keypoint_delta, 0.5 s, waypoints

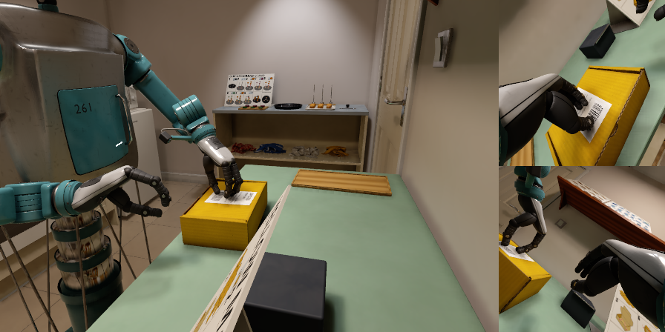R -177 239 492, 81 58 6, 58 -81 4, 15, tips 15 31 124, 21 62 125, 4 62 125. L -75 288 659, 5 100 -4, -78 6 63, 24, tips 14 -26 123, 21 -64 124, 4 -66 124. Base. Camera 1162, -1 32 95, 100 3 0

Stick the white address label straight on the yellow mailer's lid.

R502500500501497499496505499t500500500i500500500m500500500 L499510501497501505512498493t501506502i500495501m500497501 B500500500
